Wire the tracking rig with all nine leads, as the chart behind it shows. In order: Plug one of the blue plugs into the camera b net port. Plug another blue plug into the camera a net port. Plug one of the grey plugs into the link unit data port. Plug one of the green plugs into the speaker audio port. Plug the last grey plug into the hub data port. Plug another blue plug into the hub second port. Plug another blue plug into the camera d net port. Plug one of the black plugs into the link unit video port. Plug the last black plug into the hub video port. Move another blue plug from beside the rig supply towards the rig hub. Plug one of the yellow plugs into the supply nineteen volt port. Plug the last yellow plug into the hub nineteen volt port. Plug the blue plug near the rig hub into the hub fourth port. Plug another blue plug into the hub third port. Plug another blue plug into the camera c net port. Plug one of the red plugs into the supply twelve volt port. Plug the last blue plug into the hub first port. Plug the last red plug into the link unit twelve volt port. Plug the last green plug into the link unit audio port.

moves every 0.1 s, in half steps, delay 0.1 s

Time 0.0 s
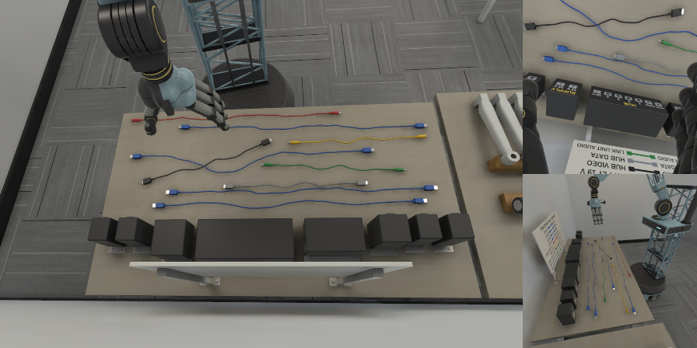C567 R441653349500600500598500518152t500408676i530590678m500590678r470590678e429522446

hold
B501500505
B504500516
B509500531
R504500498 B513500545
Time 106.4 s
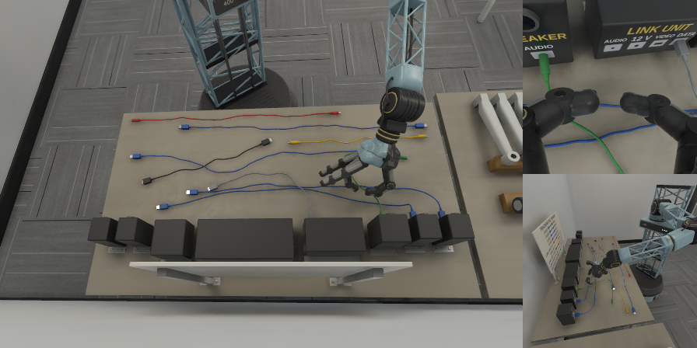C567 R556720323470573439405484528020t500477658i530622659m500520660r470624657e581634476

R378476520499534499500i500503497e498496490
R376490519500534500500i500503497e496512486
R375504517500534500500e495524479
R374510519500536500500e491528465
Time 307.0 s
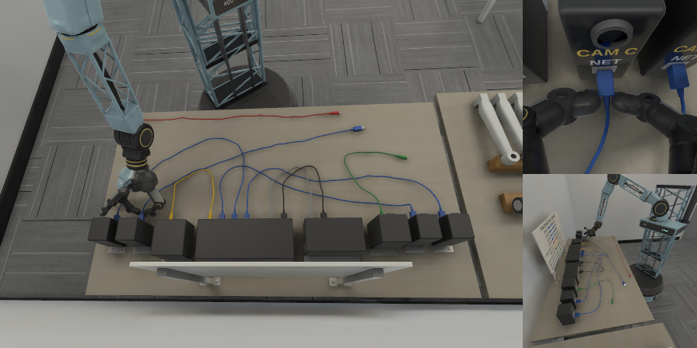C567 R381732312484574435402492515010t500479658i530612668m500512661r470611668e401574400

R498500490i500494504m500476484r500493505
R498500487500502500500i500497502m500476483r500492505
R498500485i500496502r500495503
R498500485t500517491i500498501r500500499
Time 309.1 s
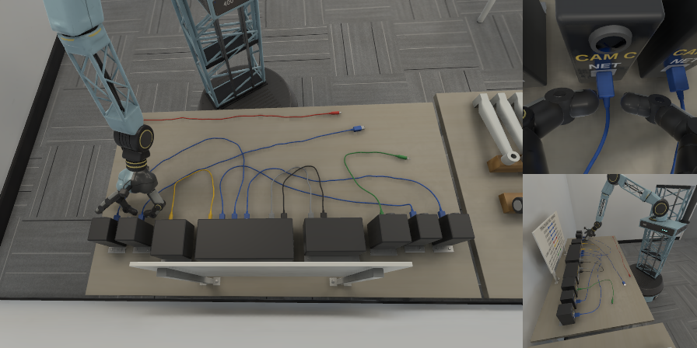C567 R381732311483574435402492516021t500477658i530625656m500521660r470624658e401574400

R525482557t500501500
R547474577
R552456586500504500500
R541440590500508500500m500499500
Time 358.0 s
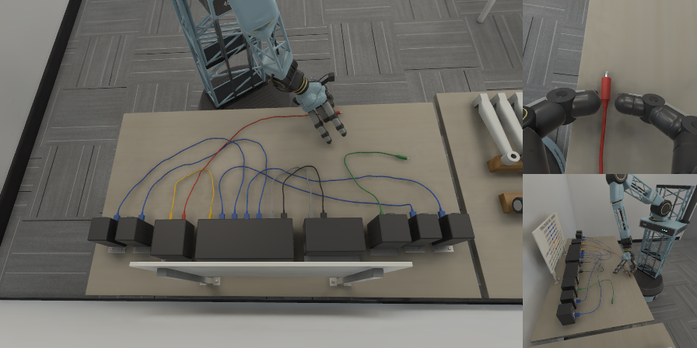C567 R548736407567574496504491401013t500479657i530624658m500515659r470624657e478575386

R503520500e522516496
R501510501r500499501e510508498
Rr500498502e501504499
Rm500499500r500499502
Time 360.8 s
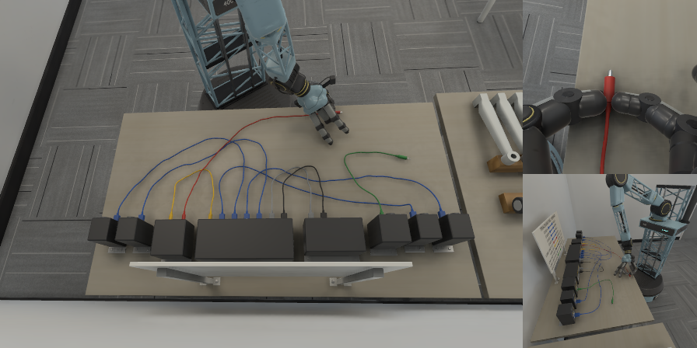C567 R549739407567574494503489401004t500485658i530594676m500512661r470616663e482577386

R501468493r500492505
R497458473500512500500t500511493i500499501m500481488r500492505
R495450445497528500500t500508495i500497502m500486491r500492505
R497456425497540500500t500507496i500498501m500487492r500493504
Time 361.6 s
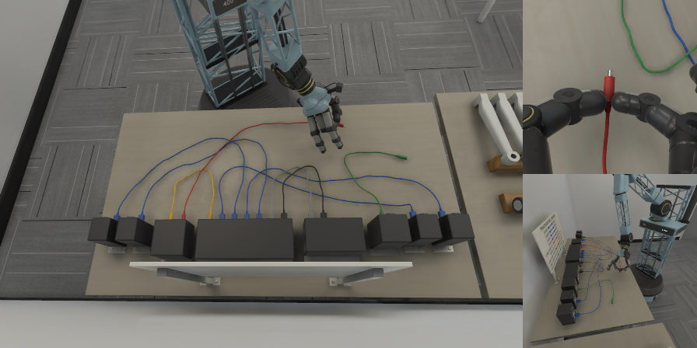C567 R548725384558574466462488408004t500484658i530593677m500512661r470600673e483562395

R498488415496554504500t500515490m500476483
R495490415495554506500i500501500
R495490418495556506500t500516490m500475483
R495490421495556506500r500499501
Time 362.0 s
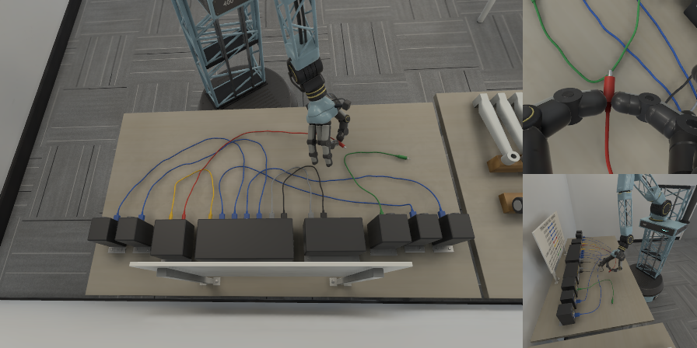C567 R546722365539574445430485430004t500484658i530594676m500512661r470595676e494558401

R495488421496554507500
R497488425496550507500
R499488429496546507500
R499490432498544506500
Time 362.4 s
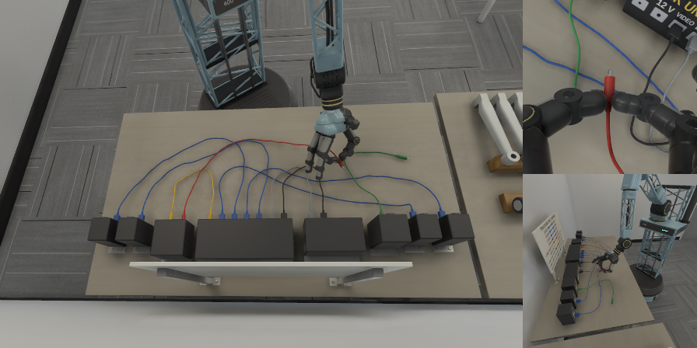C567 R545720348513574434409482462004t500485658i530594676m500512661r470595676e508557408

R499494432498542506500
R498498434498538506500
R499500432498538506500e535534499
R500504422499538504500e498546463
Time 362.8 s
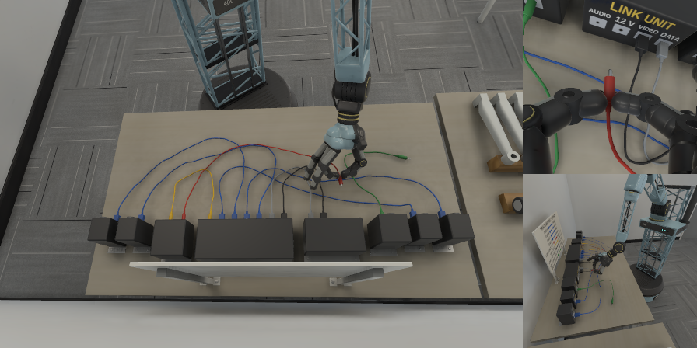C567 R544718333491573432403479491004t500485658i530594676m500512661r470595676e521560414

R497512417500538506500e480562442
R496534429502528504500t500514491m500477484
R499556453500514503500t500512493i500499500m500479486r500499500
R500554473t500514491m500477484
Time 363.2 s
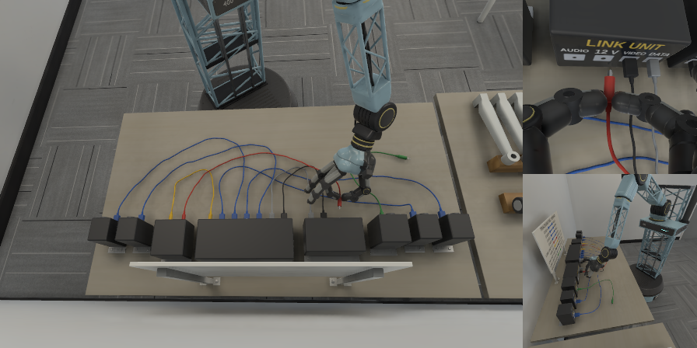C567 R543724317473573438404476514004t500485658i530594676m500512661r470594676e519572404

R499540483499500499500t500515490m500475482
R499520489i500501500r500501500
R500506492t500515491m500475483
R501500493t500512493i500499501m500480488r500499501
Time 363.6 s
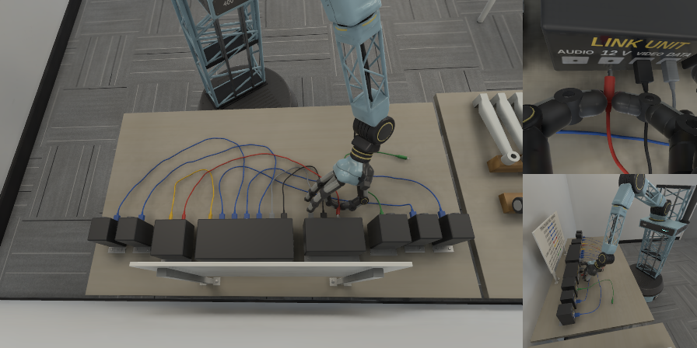C567 R543731313472573438404476515004t500485658i530594676m500512661r470594676e521582400

Rt500508496i500496502m500485492r500496501
Ri500498501m500486492r500498501
hold
Ri500502499r500502499
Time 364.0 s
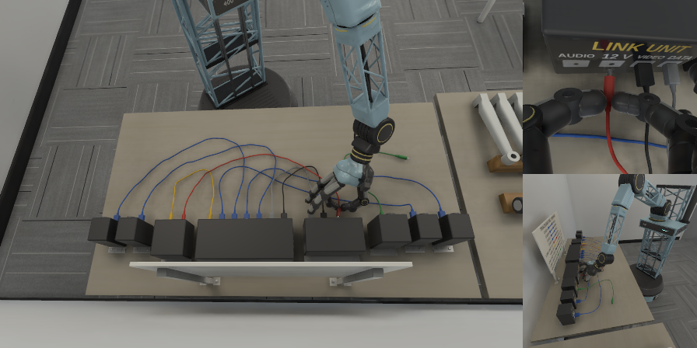C567 R543731313472573437404476515004t500485659i530593677m500512661r470593677e521582400

hold
R499500499
R496500496500502500500
R494500495
R497502495501502501500
R500500494
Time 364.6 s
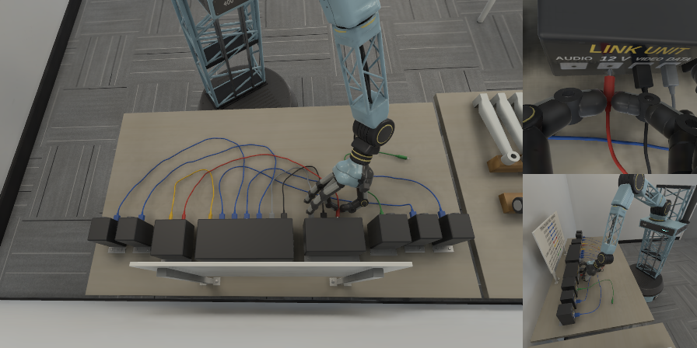C567 R543731312472573438404476516004t500485659i530594677m500512661r470594676e520583400

R500500494
R500500494
hold
R498500496
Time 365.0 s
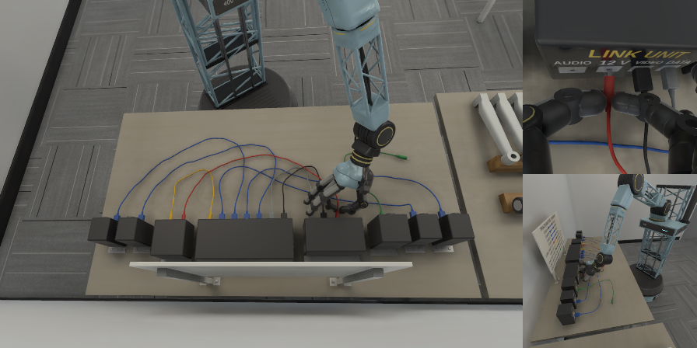C567 R542731311471573438404475516004t500485659i530594677m500511661r470594676e520583399

R497498495
R494498492t500509495m500486492r500501500
R492498491t500511494m500483490
R492498491t500512493m500481488
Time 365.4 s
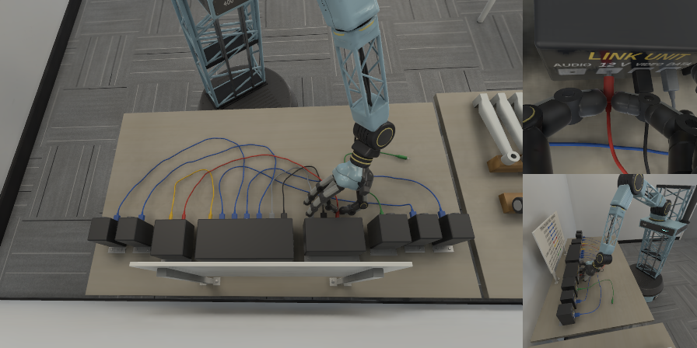C567 R542731310471573438404475516004t500485659i530594677m500512661r470595676e519583399

R495498488t500514492m500478486
R495498485t500515491m500476484
R493500483t500516490m500474482
R493500483
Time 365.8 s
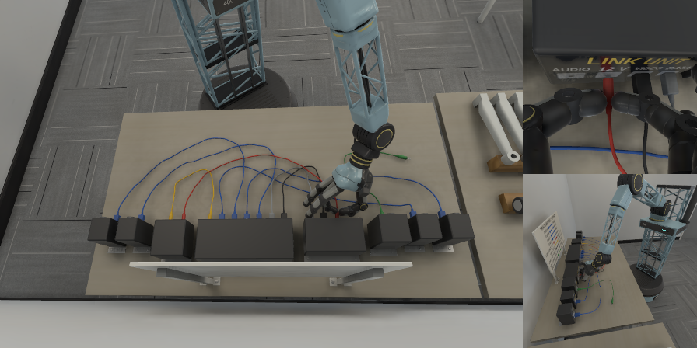C567 R542731309471573438404475515004t500485659i530594677m500512661r470595676e519584398

R493500481
R495500485
R495498493
R496498499
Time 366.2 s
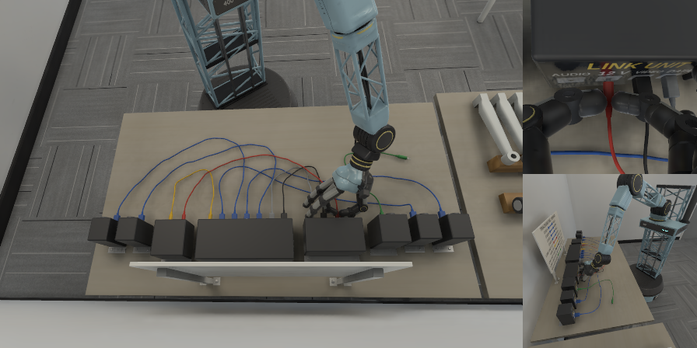C567 R542731308471573438404475516004t500485659i530595676m500512661r470595676e519585398

R496498502
R496498499
hold
R497498500
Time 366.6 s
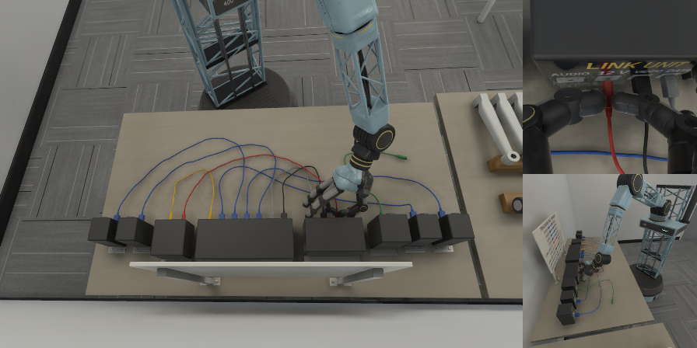C567 R542731308471573438404476516003t500485659i530594677m500511662r470595676e519584398

Rt500510494m500484490
Rt500502499m500497499
Rt500499500m500501500
hold
R499500499t500498500m500502500
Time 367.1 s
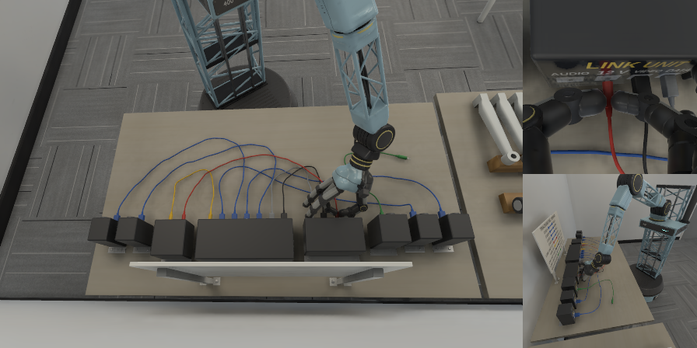C567 R542731308471573438404476516004t500484659i530594677m500512662r470595676e519584398

Rm500502500
Rt500495500m500504500
Rt500494499i500507497m500507499r500513493
R497500497t500496499i500524486r500517491
Rt500499499i500522487m500503498r500520487
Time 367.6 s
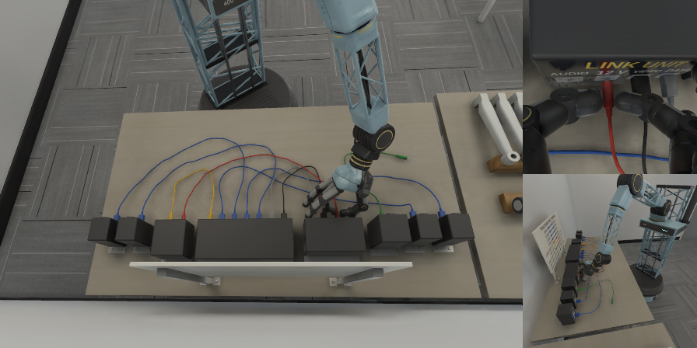C567 R542731308471573438404475516012t500480659i530595676m500516662r470597675e519584398

Ri500520487r500516489
Ri500512490r500513490
R500502506499498501500r500509493
R497508516499492510500
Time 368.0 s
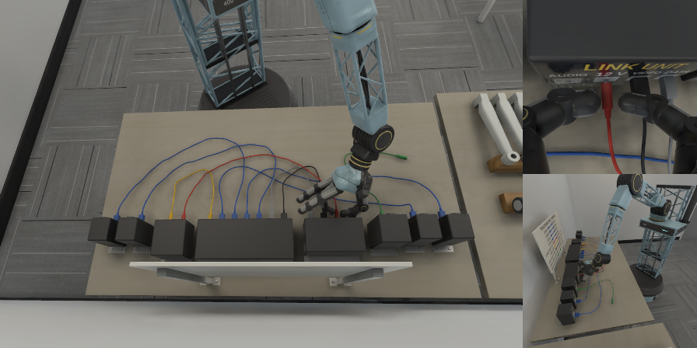C567 R541731308471573438404475516016t500479658i530620661m500519660r470620661e519584398

R496512520498488514500r500502498
R498512511i500501499
R497508503
hold
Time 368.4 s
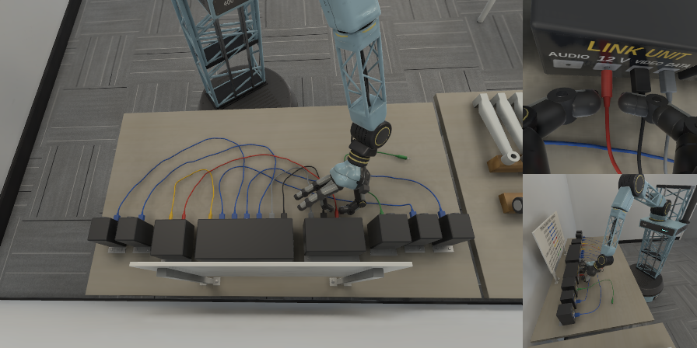C567 R541733311470570436405469511016t500479658i530624657m500519660r470624658e522585400

hold
Rt500501500m500499500
Rt500505500m500496500
Rm500495500
R500500500m500495500
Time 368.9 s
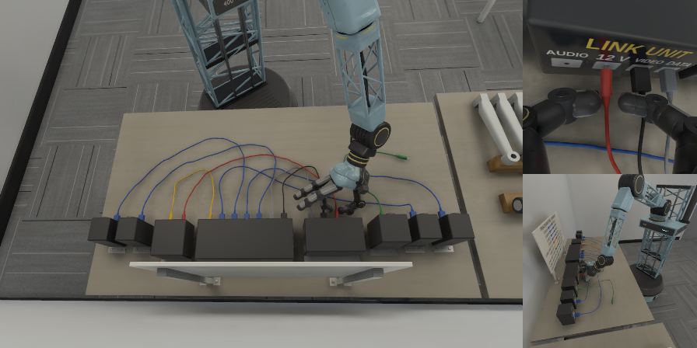C567 R540734311470570436405469511014t500480658i530624657m500517660r470624657e522586399

Rt500504500m500495500
Rm500495500
Rt500500499m500498499
Rt500506496i500498502m500488493r500496504
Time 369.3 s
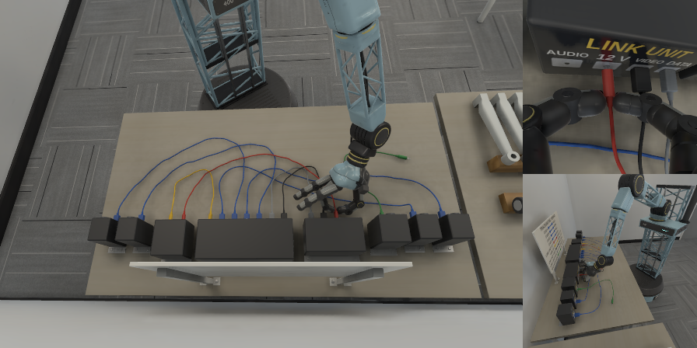C567 R540734311470570436405469511005t500484658i530624657m500512661r470624657e522586399

Rt500512492i500495504m500480487r500493506
Rt500515491i500492506m500477485r500493506
Ri500492506r500492506
R500498497t500515491i500492506m500477485r500492506
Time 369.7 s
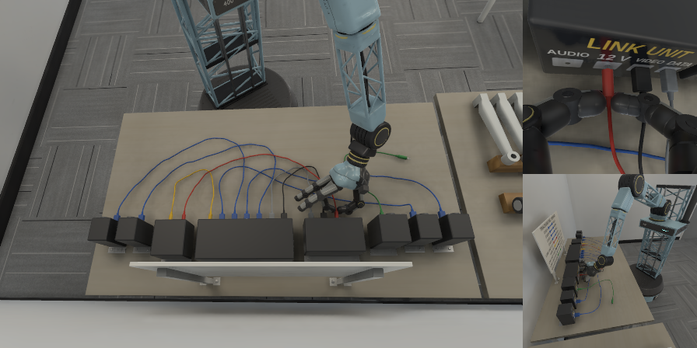C567 R541734311470570436405469511003t500484658i530620660m500511659r470619662e522586399

R498498496t500516491i500492505r500492506
R498496493i500492505r500492505
R498496487t500516490i500492505r500492505
R498496485500500500500
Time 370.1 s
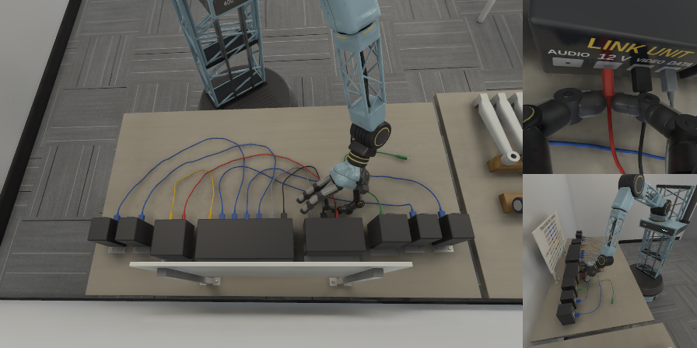C567 R541734311470570436405469511003t500485658i530609668m500511660r470608670e522586399

R496496480i500495503r500493504
R497496479t500515491i500495503
R498498482i500495503r500495502
Ri500495503r500496502
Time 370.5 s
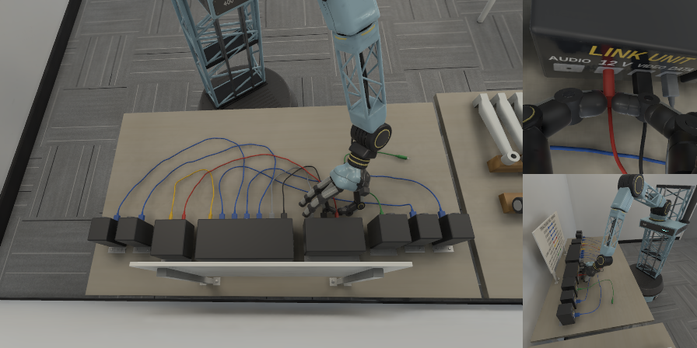C567 R541734310470571436405469510002t500485657i530603672m500511660r470601674e522586399

R496498486i500495503r500497501
R498498490i500495503r500496502
R496498496
R497498497
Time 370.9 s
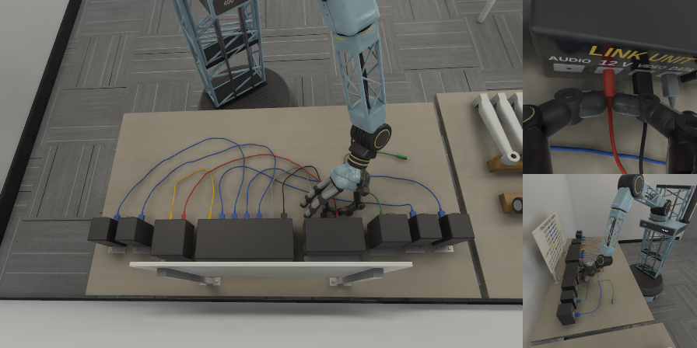C567 R541734310470570436405469510002t500485658i530598675m500511660r470596676e522586399

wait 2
R498498496t500514491i500499500m500478485r500501499
Rt500508495i500508496m500487492r500511494
Rt500499499i500515492m500501498r500517491
Rt500494500i500523486m500508500r500522487
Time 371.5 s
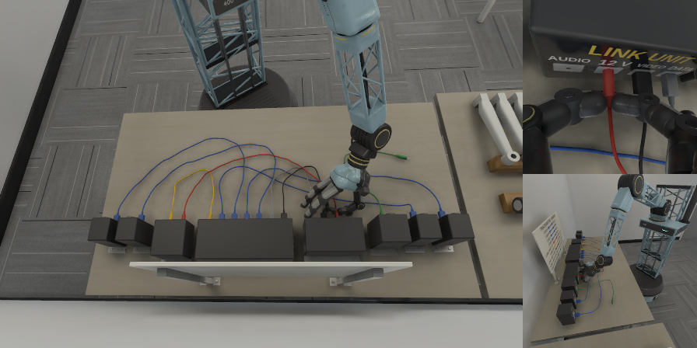C567 R541734310470571436405469510002t500485658i530598675m500511660r470597675e522586399

Rt500494501i500519487m500509501r500517488
Rt500494501i500513489m500508502r500511492
Ri500507494m500503501
Rt500499500r500505496
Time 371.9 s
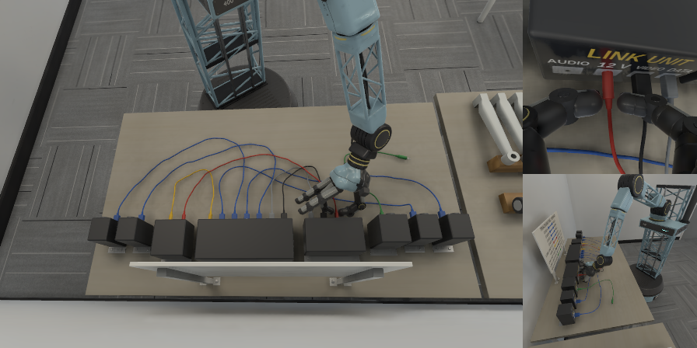C567 R541733309470570436405469511015t500480658i530621660m500518660r470618663e522586399

R500498506r500505496
R501492520
R511484539
R531472562
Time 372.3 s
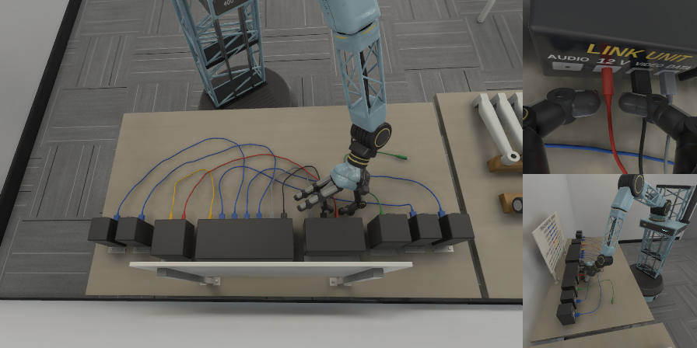C567 R541733311470570436405469511017t500479658i530625657m500519660r470624657e522585400

R550460576
R556448582500498500500
R555444576501488499500t500501500m500499500
R555452562500470497500
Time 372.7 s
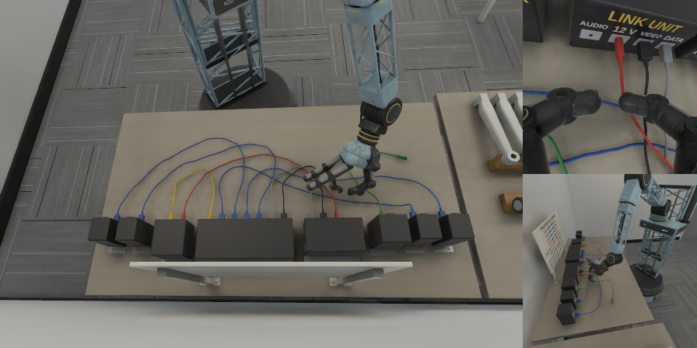C567 R550725327471570435405470510017t500479658i530625657m500519660r470623658e526575408

R557466551502456494500
R556480545504450493500
R556490539502448491500
R556498539502448491500
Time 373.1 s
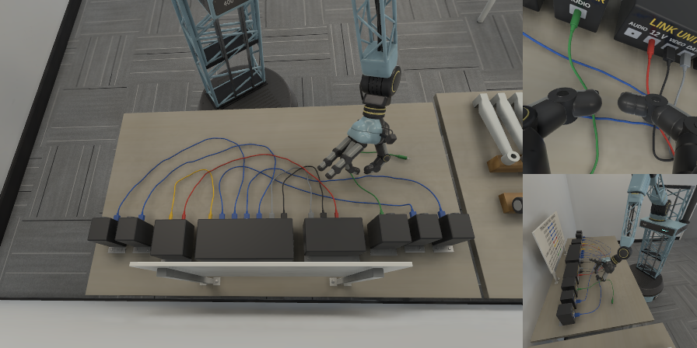C567 R564716340497572430406474477015t500480658i530625657m500518660r470623658e524562415

R555502538505448491500
R552504535505448491500
R552504535505446491500
R552506535507446493500
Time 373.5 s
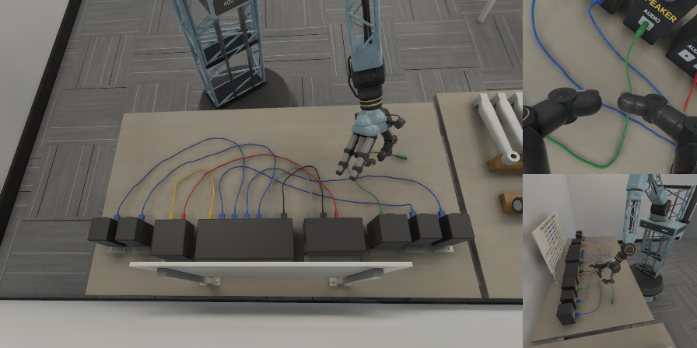C567 R575717347523573435418478446015t500480658i530625657m500518660r470623658e518560412

R553510534508446491500
R551522532508446491500
R546532530507448493500
R543540527508452494500
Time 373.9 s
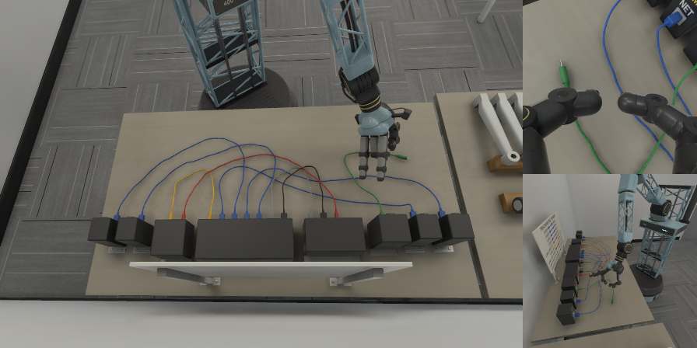C567 R587720355548574453445484418015t500480658i530625657m500518660r470623658e505565401

R538542523508460494500
R526534515505474494500
R515522508504484496500
R507510504
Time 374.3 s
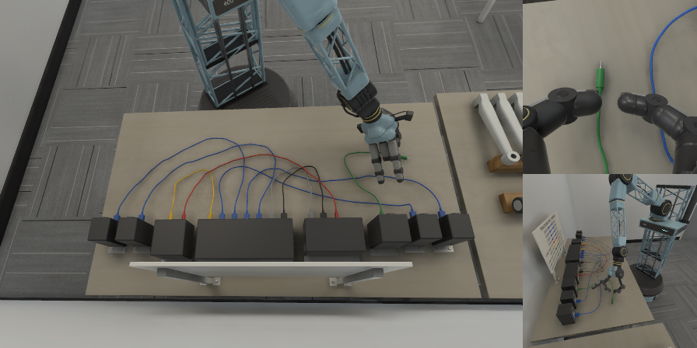C567 R595728361561574472470489405015t500480658i530625657m500518660r470623658e494578389

hold
hold
hold
R504508498
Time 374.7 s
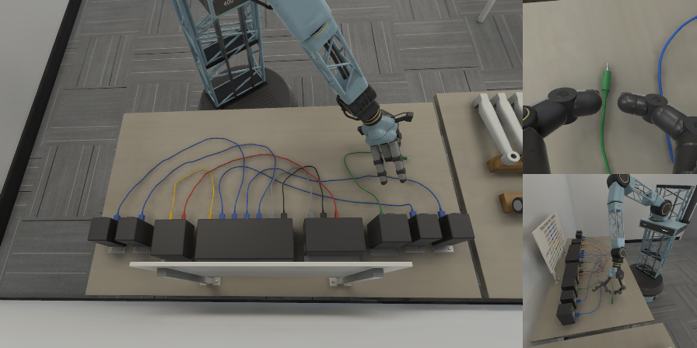C567 R596729362562574475473490404015t500480658i530625657m500518660r470623658e492581387

R511516497500502500500
R518528495500504500500
R522536493500506500500
R519538493499506499500
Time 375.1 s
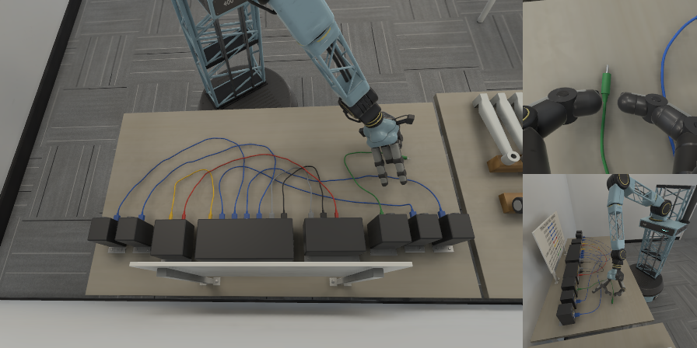C567 R598733361562574474472491404015t500480658i530625657m500518660r470623658e495584387

R513534498
R506524500
R500516500
R499510499r500502498
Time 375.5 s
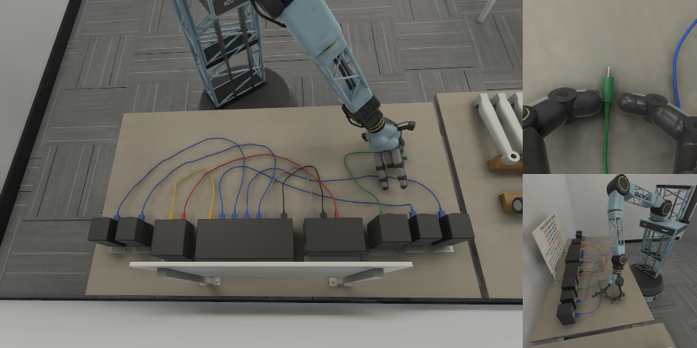C567 R602740360562574472470490405015t500480658i530625657m500518660r470624657e499590386

hold
Rt500502501m500496500r500500499
Rt500504501m500495500
Rm500495500
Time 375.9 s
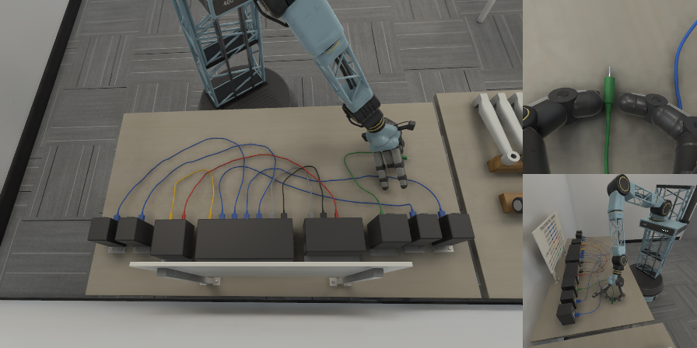C567 R602740360561574472470489405012t500481657i530625657m500516660r470625657e500590386

Rt500504501m500495500r500501499
Rt500504501m500495500r500501499
Rt500499501m500498500
Rt500503497i500498502m500491494r500499500
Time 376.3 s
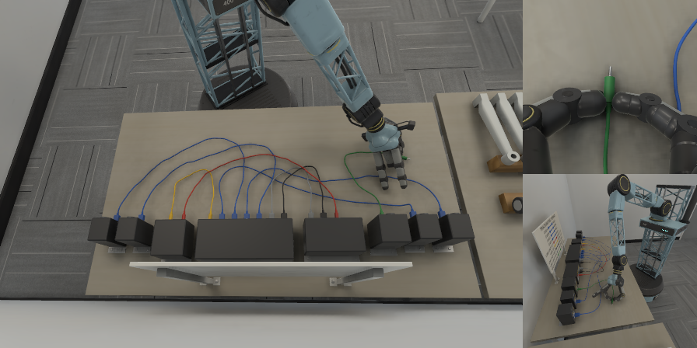C567 R602740360561574471469489405005t500484658i530625657m500512661r470623658e501590387

Rt500509494i500495505m500483489r500496503
Rt500514491i500491508m500477484r500492506
Ri500491507r500490508
Rt500515491i500492506m500476484r500489508
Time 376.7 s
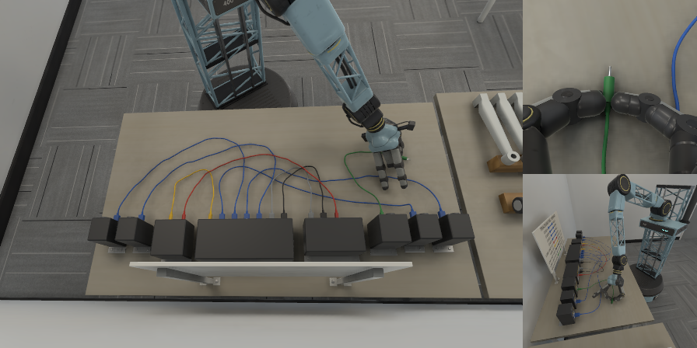C567 R601740360561574470469488406004t500484657i530620661m500511660r470621660e501590387

R503508505i500492506r500490508
Ri500492505r500490508
R503508505i500492505r500490508
hold
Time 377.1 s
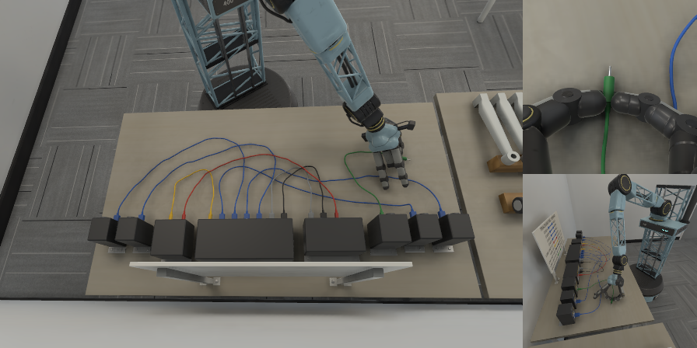C567 R601740359560574469469486406004t500484658i530610669m500511661r470619662e502589388

Ri500494503
hold
R502506504i500494503
Ri500494503
R502506504
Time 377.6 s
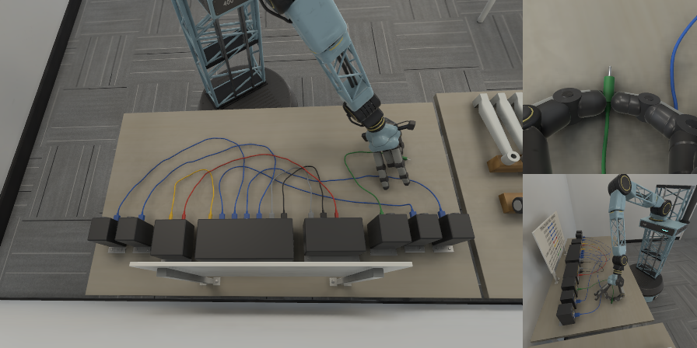C567 R601740360561574470469487406004t500484658i530601673m500511661r470619662e502589388

R500502503
R500496503i500497501
R500492503
R499482501
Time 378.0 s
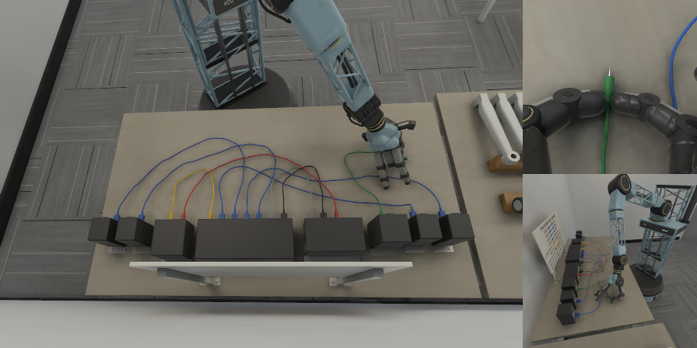C567 R601739360561574470469488406004t500484658i530596676m500511661r470617664e501589387

R497470500504502498500
R488454489503512500500
R472438475500528500500t500514492m500478486r500498501
R458432466496540502500t500515491m500476484
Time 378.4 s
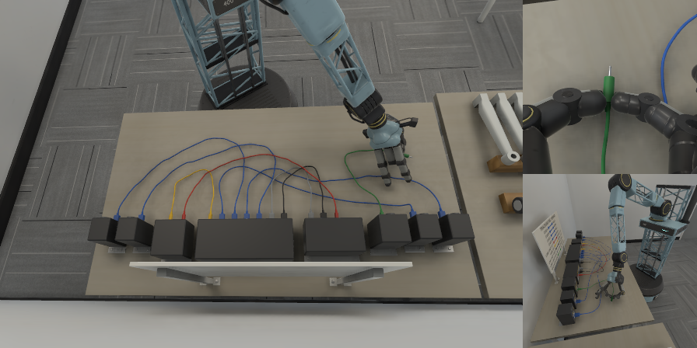C567 R600733359560574469465490407004t500484658i530594676m500511661r470609670e500583389

R452438460496548504500r500498501
R449456455496554504500t500515490m500476483r500496502
R442476451495556506500
R440490450496556507500r500496502
